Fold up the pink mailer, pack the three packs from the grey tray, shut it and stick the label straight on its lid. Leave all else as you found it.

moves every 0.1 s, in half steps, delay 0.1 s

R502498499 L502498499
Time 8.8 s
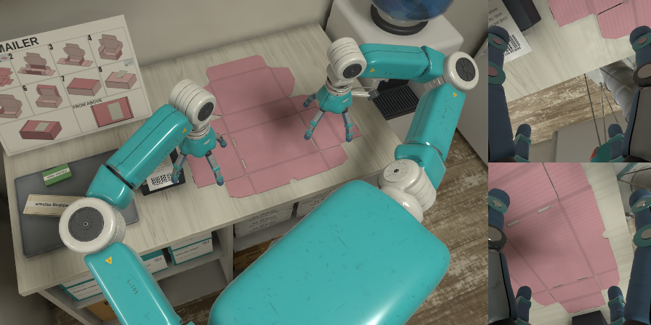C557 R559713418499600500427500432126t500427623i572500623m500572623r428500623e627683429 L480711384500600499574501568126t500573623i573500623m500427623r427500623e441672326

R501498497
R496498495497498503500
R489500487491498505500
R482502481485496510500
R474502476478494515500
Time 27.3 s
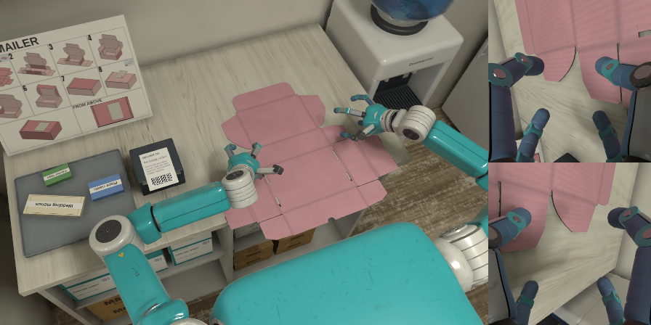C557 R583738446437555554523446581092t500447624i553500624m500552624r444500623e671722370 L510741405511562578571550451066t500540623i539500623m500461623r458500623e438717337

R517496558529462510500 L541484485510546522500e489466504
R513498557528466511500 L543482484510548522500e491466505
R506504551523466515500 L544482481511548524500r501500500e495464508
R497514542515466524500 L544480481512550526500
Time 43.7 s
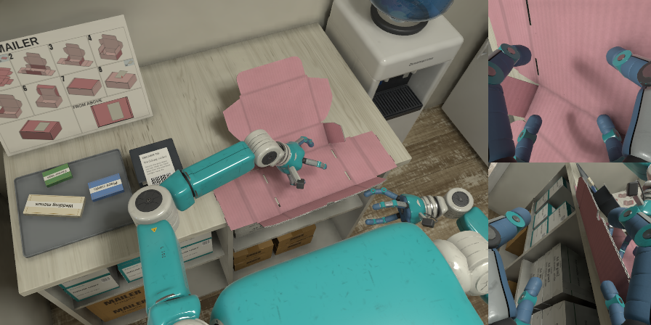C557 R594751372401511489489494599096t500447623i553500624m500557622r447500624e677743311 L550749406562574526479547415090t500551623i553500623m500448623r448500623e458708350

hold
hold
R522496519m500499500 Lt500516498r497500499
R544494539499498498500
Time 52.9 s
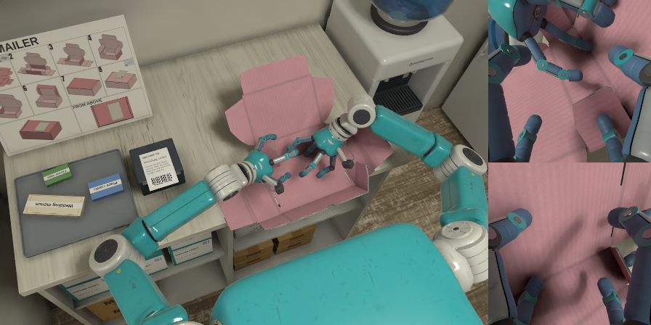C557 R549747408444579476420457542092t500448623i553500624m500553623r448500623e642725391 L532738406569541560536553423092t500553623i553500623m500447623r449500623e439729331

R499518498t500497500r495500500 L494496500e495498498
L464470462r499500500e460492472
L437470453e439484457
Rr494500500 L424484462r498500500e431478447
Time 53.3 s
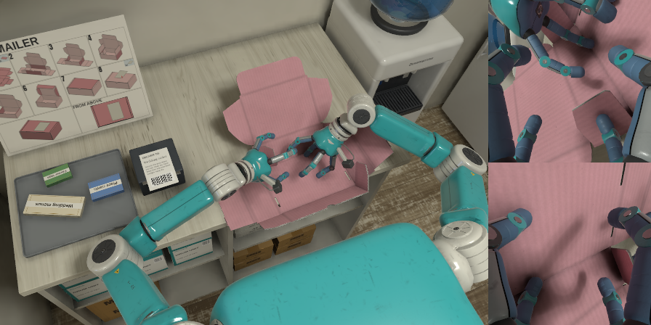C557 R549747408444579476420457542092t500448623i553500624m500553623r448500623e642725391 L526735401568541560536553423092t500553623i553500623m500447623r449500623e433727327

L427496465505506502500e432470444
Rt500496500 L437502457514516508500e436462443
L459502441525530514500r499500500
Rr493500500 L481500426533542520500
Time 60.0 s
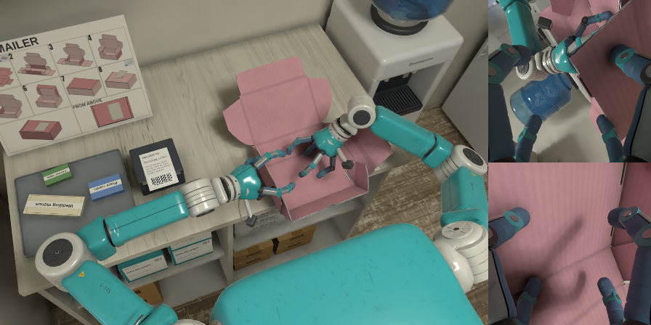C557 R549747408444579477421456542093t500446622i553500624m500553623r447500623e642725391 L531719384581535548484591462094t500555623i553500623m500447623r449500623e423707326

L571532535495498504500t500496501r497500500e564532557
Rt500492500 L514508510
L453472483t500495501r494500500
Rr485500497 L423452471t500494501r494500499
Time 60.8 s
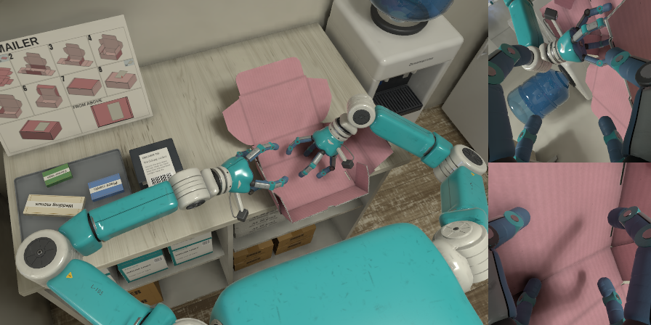C557 R549747408444579476420457542093t500446623i553500624m500553623r447500623e642725391 L517708379579538548482589458090t500551624i553500623m500447623r446500623e414690315

R502516499 L542508482456488525500e541440557
R502502499 L571522484448482532500r501500500e573440592
R506486500498500501500t500494501 L571526484446480533500e591438594
R529484510502500495500r487500499 L570526482446482533500
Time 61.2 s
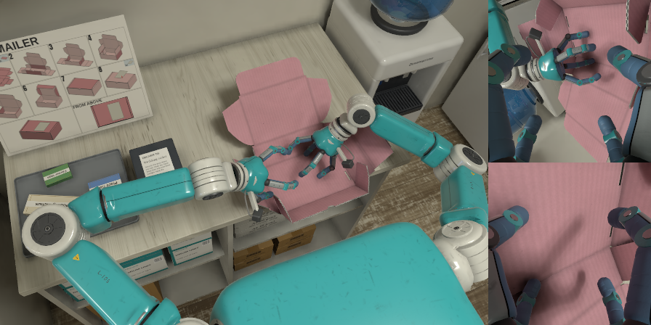C557 R549746408445580476420457542099t500441623i553500624m500553623r439500622e642724391 L528712375562569536472563427092t500552624i553500623m500447623r447500623e427677331

R552492519506502487500t500506501i496500500m500496500r507500501 L572526481449484534500
R551502515506502487500t500515500i487500500m500487500r524500502 L570548482458486541500
R534510511504500492500t500505500i501500500m500501500r505500501 L563572485467492549500
R517518506t500499499i503500500m500502500r501500500 L559588486473496553500
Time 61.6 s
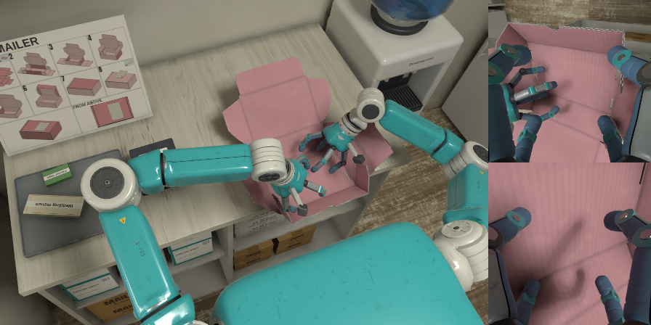C557 R559747412451584479417462541082t500451624i546500624m500546624r449500624e647721390 L542724371533593515467526409092t500552624i553500623m500447623r447500623e453669347

R507520502t500496499i507500499m500507499r498500499 L553588489477500552500
R503516497 L533556492487500533500
Rm500502500r499500500 L512518498
Ri501500500m500501500
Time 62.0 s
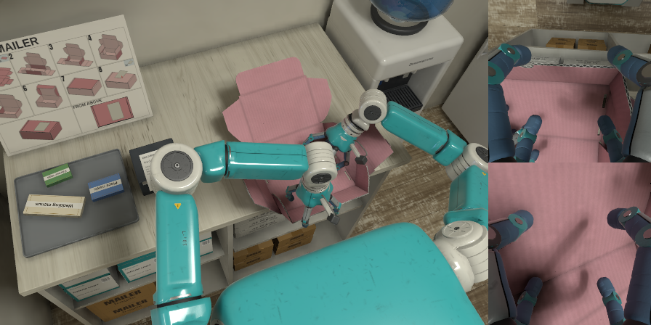C557 R559748412451585480417462541090t500449623i552500623m500553623r448500622e648721390 L548736369509600504463507407092t500552624i553500623m500447623r447500623e474671353

R502512499497500499500t500497500
Rt500496501r498500501
R501512497r497500501
Rt500495501r496500501
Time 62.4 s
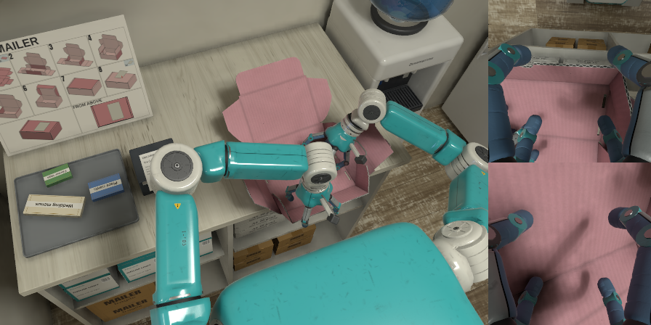C557 R559748412451585480417462541090t500449623i553500623m500553623r449500623e648721390 L548736369509599504463507407092t500552624i553500623m500447623r447500623e473671353

L502512499
Rt500494500r495500500 L502538499499500503500
L501556502498500505500e515526507
Rt500493500r494500500 L501560502498500505500e513526506
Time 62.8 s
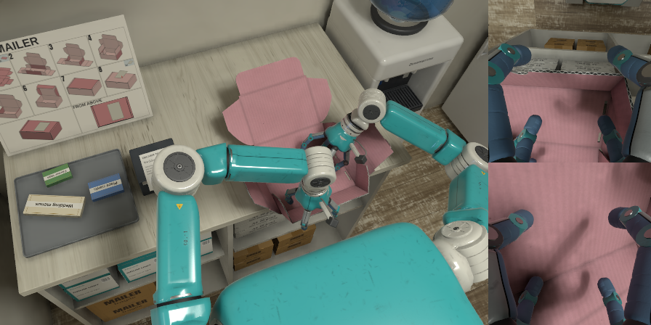C557 R559748412452585480417463541090t500449624i553500623m500553623r449500623e648721390 L548744369508600503463506407092t500552624i553500623m500447623r447500623e475674354

L496544512496500506500
Rr493500500 L489516532490500508500
Rt500492499 L485492544485500506500
L483482545483500500500
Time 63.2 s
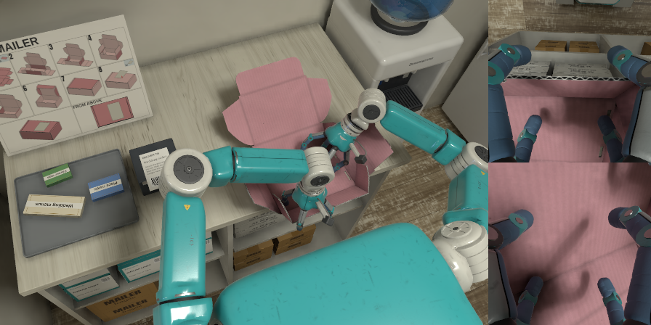C557 R559748412452585480417463541090t500449624i553500623m500553623r449500623e648721390 L546749374503600496463498407092t500553624i553500623m500447623r447500623e477679355

Rt500491499r492500500 L479486546482500496500t500500499
L478498551483502496500
Rt500491499r492500500 L481516541490502495500
Rr491500500 L489532523t500497500
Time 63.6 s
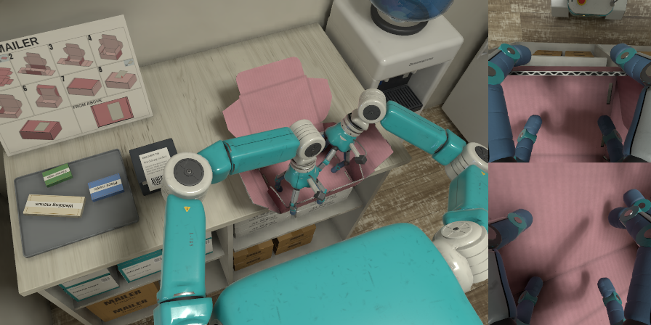C557 R559748412451585480417462541091t500448623i553500623m500553623r449500623e648721390 L542748383507599484463488408094t500555623i553500623m500447623r447500623e477684355

Rt500491499 L497538510500500500500
L500534504t500497501
R501502497t500491499r490500499 L499524503
R502484499t500491500 Lr500500501
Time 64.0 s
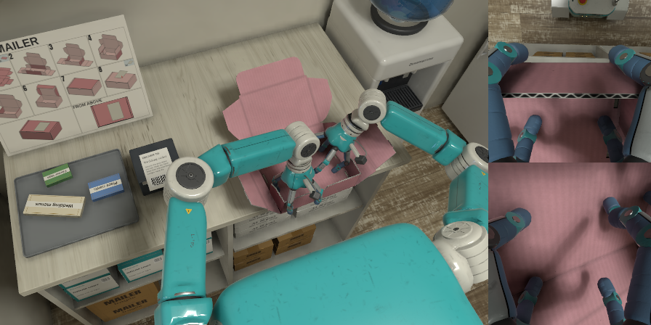C557 R559748412452585480417462541096t500444623i553500623m500553623r447500624e648721390 L542753384507599485462488408093t500554623i556500623m500447623r447500622e478687356

R501458504497500503500 Li496500501
R502426506496500508500t500499500r501500500
R504414516493508515500t500501500r506500500 Li495500501
R501420536490524529500t500506500
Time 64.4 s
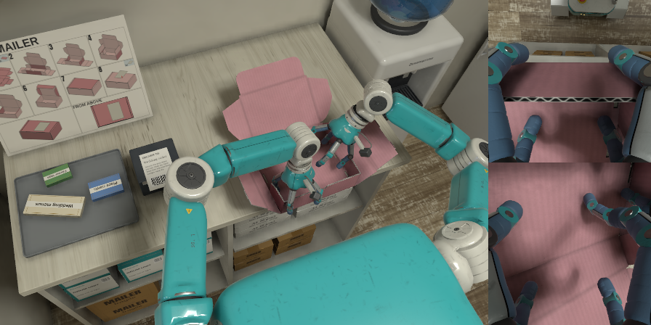C557 R560734413446581479420459544100t500440623i553500623m500553623r442500623e649716392 L542753384506599485463488408092t500553623i554500623m500447623r447500622e478687356

R499436549488536541500t500507500r505500500 Li496500500
R500450551489538545500 Li496500500
R500468551489538545500 Lr500500502
R498488552488538547500 Li497500501
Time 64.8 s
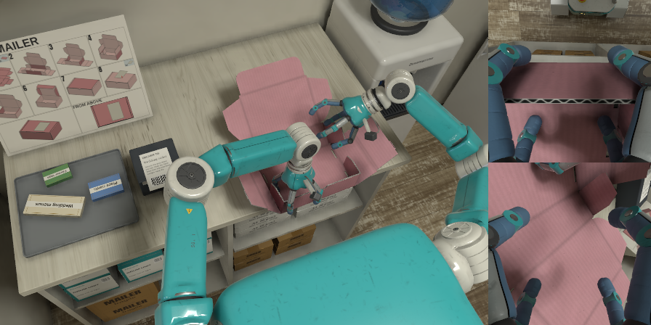C557 R559722424419558492452443566093t500447623i553500623m500553623r447500623e654721386 L542753384506599485463489408092t500552623i552500623m500447623r447500622e478687356

R498504552488536547500
R498508552490536547500 L499518503
R498506541492528535500
R500502522496514517500 Lm500499501
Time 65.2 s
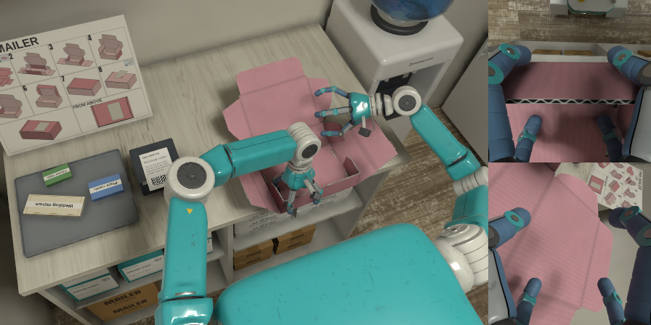C557 R559723434405529510490439579093t500447623i553500623m500553623r447500623e654734379 L542753384505599485463488408091t500552623i553500623m500447623r448500623e478687356

hold
Lt500500501r499500502
Lt500501500r498500501
L499520503
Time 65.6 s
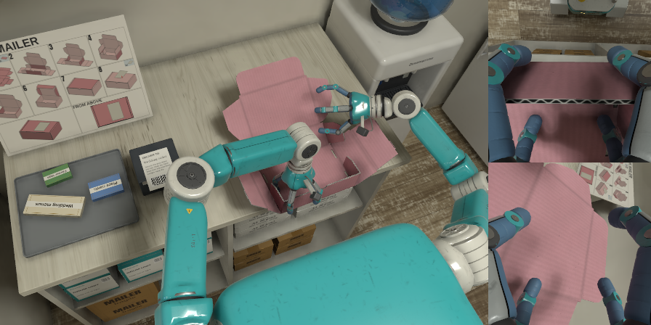C557 R559723435405528512492440579093t500447623i553500623m500553623r447500623e654735378 L542753384505599486463489408092t500553624i552500623m500448624r448500623e478687356

R499502503 Lm500498500
Li498500501
R498502505 Lt500499500
hold
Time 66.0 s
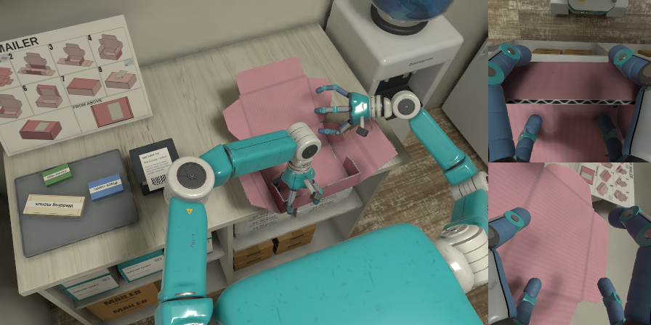C557 R558723435405528512492440579093t500447623i553500623m500553623r447500623e654735378 L542753384505599486463489408092t500553623i553500623m500448623r448500623e478687356

hold
R501500502
R501504502501498502500
R504524505500492504500 L499518503i497500500m500497499
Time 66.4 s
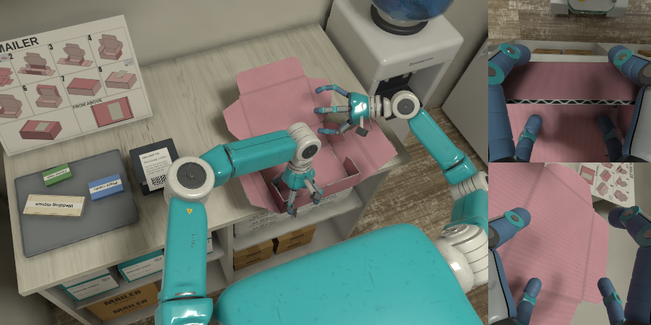C557 R558723435404527511492439579093t500447623i553500623m500553623r447500623e654735378 L542753384505599486463489408092t500553623i553500623m500448623r448500623e478687356

R508544504500488506500 Lr497500500
R511536494498488505500
R515518484494488502500 Lm500498500r497500501
R517504477494488500500
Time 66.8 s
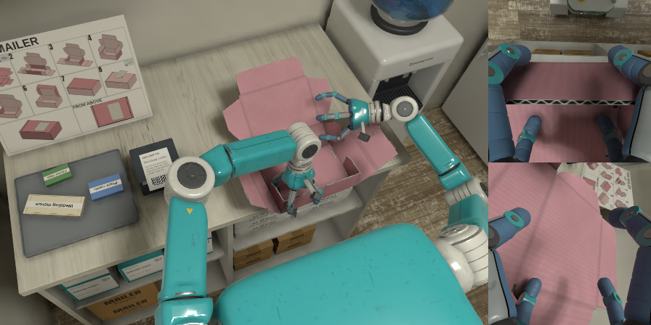C557 R561730433403524502487440579093t500447623i553500623m500553623r447500623e652740376 L542753384505599486463489408093t500553623i553500623m500447623r448500623e478687356

R516496475494488502500 Lt500500499
R514488475494486502500
R514488474493484503500
R515490473491482504500
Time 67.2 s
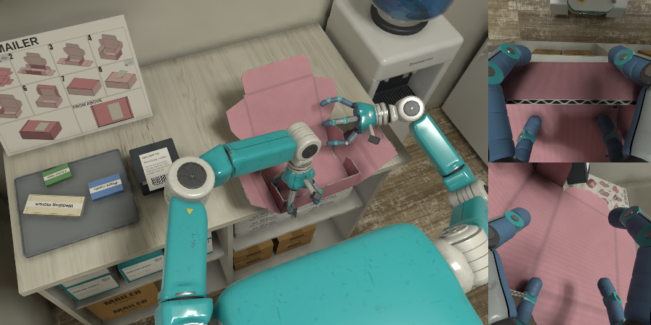C557 R564728427403522491480443579093t500447623i553500623m500553623r448500623e654740375 L542753384505599486463488408093t500553622i553500623m500447623r448500623e478687356

R515494473491482504500e507494497 Lr496500501
R515498473491484504500r498500500 Lt500500501
R515500471491484504500 Lm500499501
R513502472494482502500r497500500
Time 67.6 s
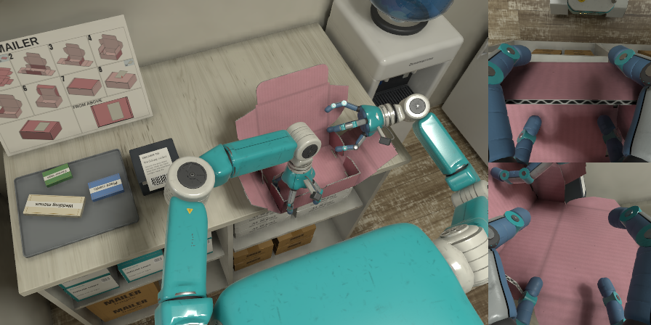C557 R568726420404519478471446579093t500447623i553500623m500553623r449500623e655739374 L542753384505599486463489408093t500553623i553500623m500447623r447500623e478687356

R513506472500482504500
R513508472509484507500r496500500
R513512472517486511500
R512518474521488511500
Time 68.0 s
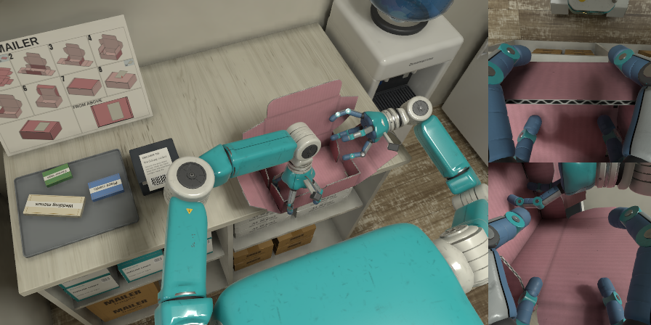C557 R571727414407516468465439571093t500447623i553500623m500553623r448500623e656741371 L542753384506599486463489408093t500553623i553500623m500447623r447500623e478687356

R508522476522490509500
R500518483515494505500r496500500
R495512491508496504500
R490510495 Lr495500501
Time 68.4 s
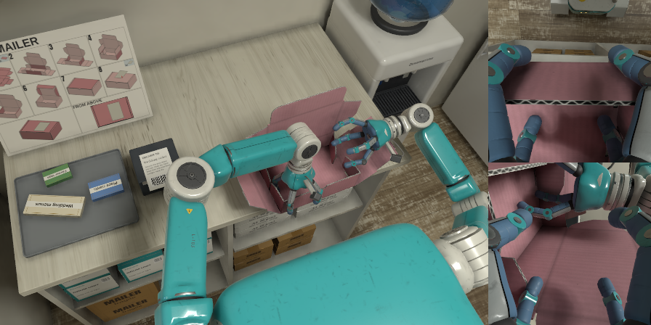C557 R571730410407515466466428560090t500450623i553500623m500553623r448500624e656744369 L542753384506599486463489408093t500553623i552500623m500447623r447500623e478687356

R490512497503498501500t500497500r495500500
R491512499t500496500
Rt500495500 Li499500501
Rt500494500r496500499 Lm500499500
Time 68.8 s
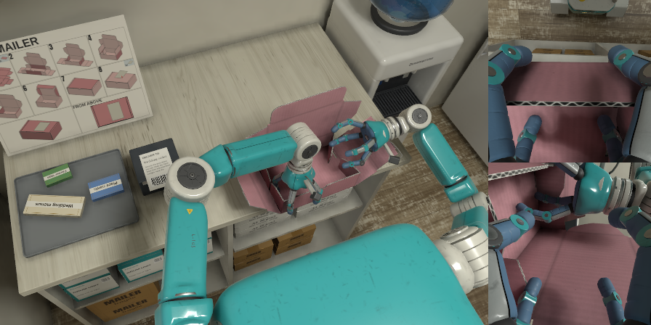C557 R570730409408516465465427559089t500450623i553500623m500553623r447500624e655744369 L542753384505599486463489408092t500553623i552500623m500447623r447500623e478687356

Rt500494500
Rt500493500 L499514503i499500500
Rr497500499 L500496496
Rt500493499 L504470488e493478498
Rt500493499 L508428486509502501500r498500500
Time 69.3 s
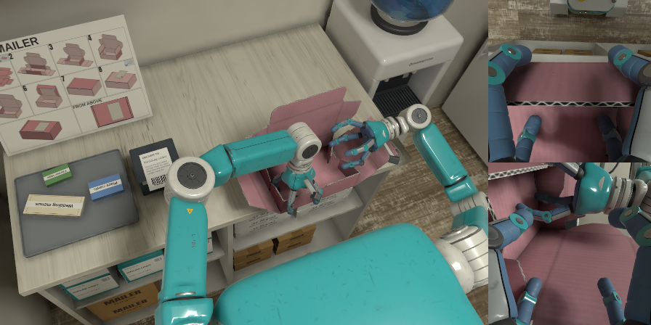C557 R570730409408516465465428559091t500449624i553500623m500553623r447500623e655744369 L542752384505599485463488408093t500553623i552500624m500446623r444500624e478685356

Rt500493499 L504396488524502506500i501500500m500501500r502500500
L487396494528500494500r504500499
Rt500492499 L464408501527498475500
L436426507526500456500e359484461
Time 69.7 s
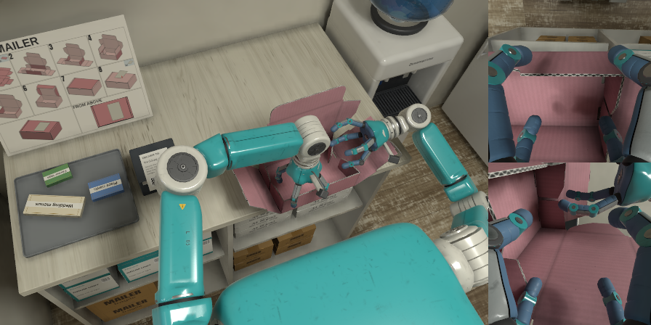C557 R570730410408516465465427559091t500449624i553500623m500553623r448500623e655744369 L541732382508600502463505407093t500553623i552500624m500447623r446500624e467670352

Rt500492498 L417442508524500444500e333512441
Rr495500500 L406452505524500440500e330546423
L401458505525500441500e340566404
Rt500492499 L400472501524500444500e364576395
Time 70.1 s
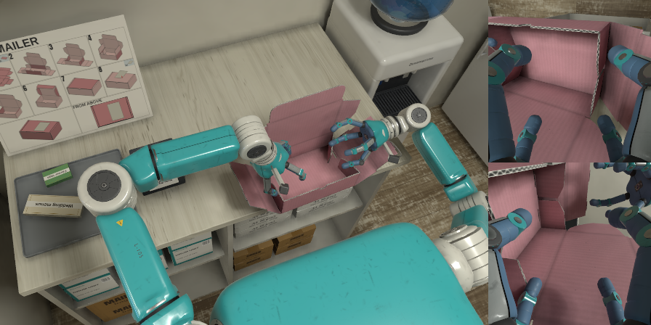C557 R570729410408516465465428559092t500448623i553500623m500553623r447500623e655744369 L524720384548586520472537411092t500553623i553500624m500447623r447500623e431678335

L400492495521502447500e389584386
L400530484516502458500
Rt500492499r496500499 L400564473513500467500
L410582472510500475500
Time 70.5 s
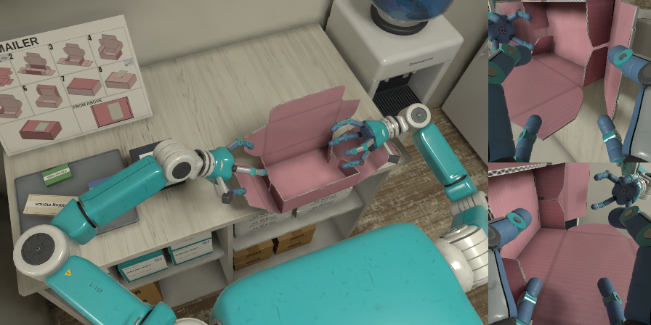C557 R570729410408516465465427559092t500448623i553500623m500553623r447500623e655744369 L502721381574560531489557418092t500553623i553500624m500447623r447500623e411697310

L423588476508500482500
Rt500492499 L449592485505500490500
Rt500491499 L481590494e504550477
L523560511498500505500
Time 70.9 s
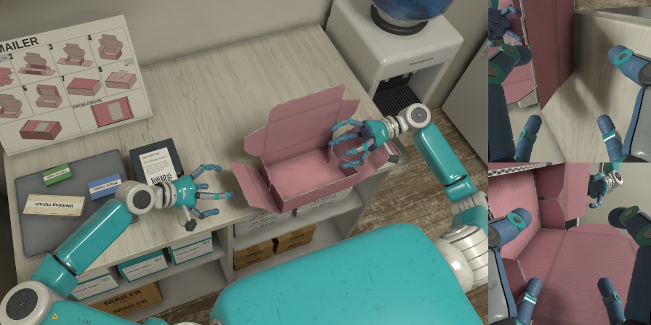C557 R570729410408516465465427559092t500447623i553500623m500553623r447500623e655744369 L488740377581548534496562421092t500553623i553500624m500447623r447500623e409712297

L556520524495500510500
L568488528499500503500
L567470526502500493500
L563462525502500493500
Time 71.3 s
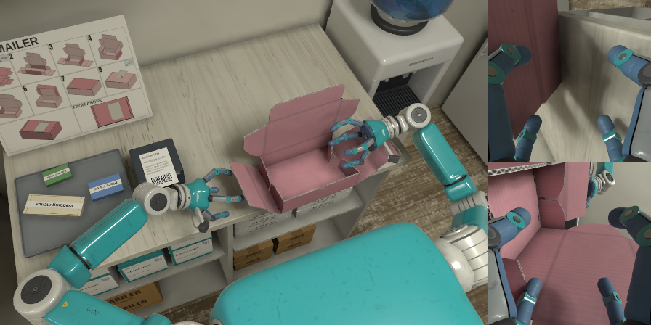C557 R570729410408516465465427559093t500447623i553500623m500553623r447500623e655744369 L500744381580550533495561421092t500553623i553500624m500447623r447500623e413712308

L564458527
L567462526501500502500
Rt500492499 L567470526500500504500e533466565
L560480524495500510500m500499500
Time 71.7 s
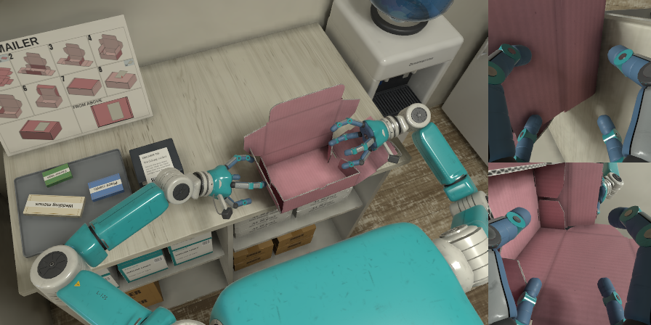C557 R570729410408516465465427559093t500447623i553500623m500553623r447500623e655744369 L514736387580549534495561421092t500553623i553500624m500448623r447500623e419707321

L551490522492500518500
Rr496500500 L543498518489500528500
L539506518486500537500
Rt500493498 L535516514483498541500i501500499
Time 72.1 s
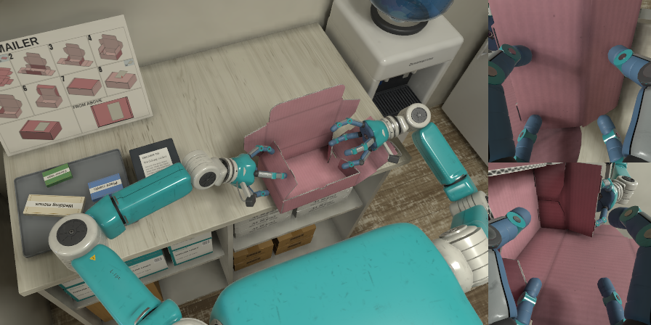C557 R570729410408516465465427559093t500447623i553500623m500553623r447500623e655744369 L524735391571564530485554417092t500553623i552500624m500447623r447500623e429696335

Rr497500500 L528526511482498539500
L513536506489500528500
L500542500494500513500i501500500
L495530498498500505500
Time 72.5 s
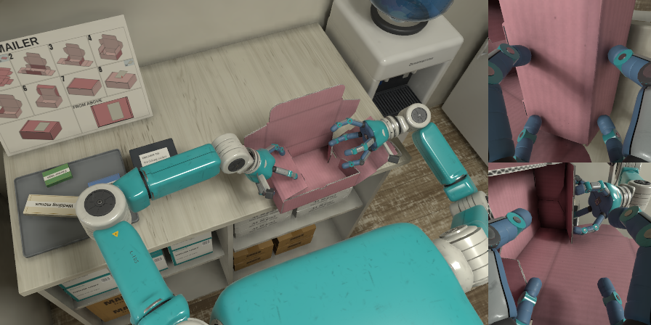C557 R570729410408516465465427559092t500448623i553500623m500553623r447500623e655744369 L528742393554581523474542413093t500553623i554500622m500446623r447500623e438692342

Rt500491499 Lm500501500
Lm500502500
L500500500i497500501
Rt500491499 Lm500503500
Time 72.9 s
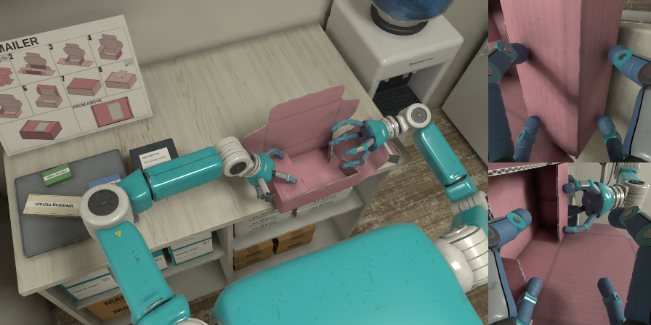C557 R570729410408516465465427559092t500447623i553500623m500553623r447500623e655744369 L527744393553582522474541412094t500553623i555500623m500446623r447500623e438693342

hold
Li496500501
L503500501499500503500t500496500i494500500m500506500r505500500
L508502504498498507500
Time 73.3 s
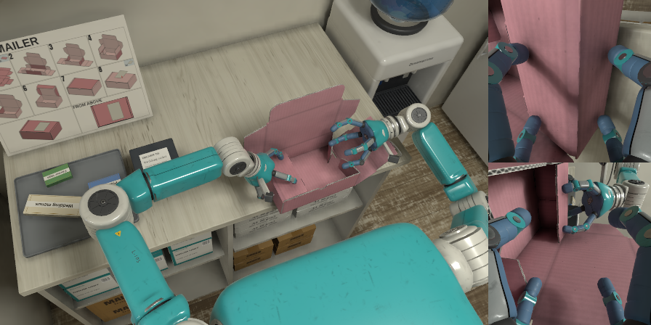C557 R570729410408516465465428559093t500447623i553500623m500553623r447500623e655744369 L527744393553582522474541412093t500553623i555500623m500447623r447500623e439693342

L512502504496498512500r505500500
L512502504493500515500t500498500i494500500m500506500r501500500e530478518
L510502503493500515500t500503500i494500500m500506500e530474517
Rt500492499r497500499 L508502504493500515500i494500500r501500500e526482514
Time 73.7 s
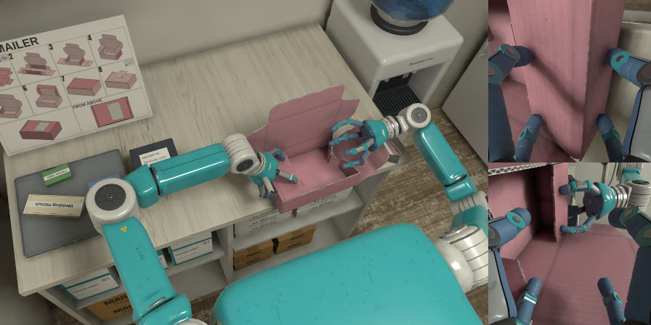C557 R570729410408516465465428559093t500447623i553500623m500553623r447500623e655744369 L528745393545587520471535411086t500550623i551500623m500450623r450500623e444688346

L507502502493500515500i494500500m500506500
L504504500493500515500i494500501
L503504501493502515500i494500501m500506501r501500501
L500506500494502513500r501500500
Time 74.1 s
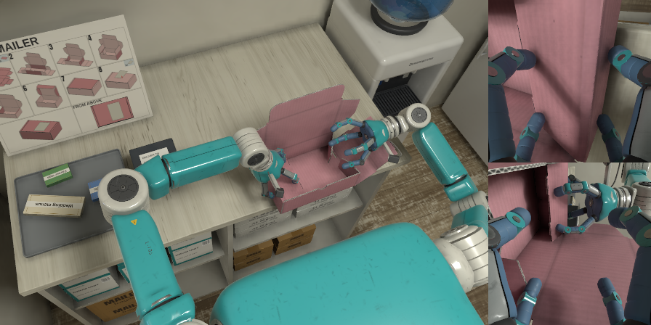C557 R570729410408516465465428559093t500447623i553500623m500553623r447500623e655744369 L529745393535592515468527409085t500553623i547500623m500454623r449500623e450686348

L499506498494500513500i495500500m500501500
Rr497500500 L497508499494500513500i499500500r499500500
L497508499495500510500t500491500i491500499m500510499r509500500
L498508501497500510500i491500499
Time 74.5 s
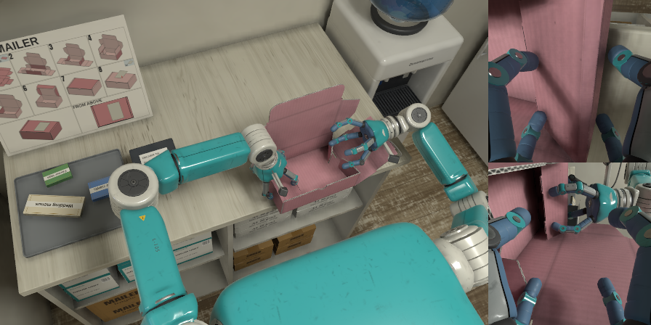C557 R570729410408516465465428559093t500447623i553500623m500553623r447500623e655744369 L528747393527596511465520408083t500553623i545500623m500456623r450500623e453684350

L497506499497500510500m500509499
L497504499495500510500
L496506500495500508500
L496506500496500508500
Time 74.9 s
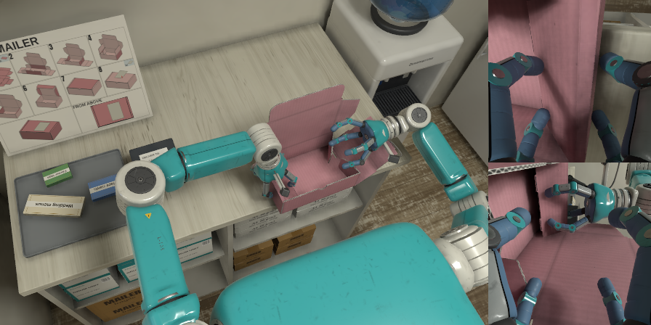C557 R570729410408516465465428559093t500447623i553500623m500553623r447500623e655744369 L528748393520598509464516408069t500544623i539500623m500462622r458500623e456684351

L495506498496500508500
L497504499496500508500
L497504499498500505500
L497502499498500507500t500493499i491500499m500509499r508500499
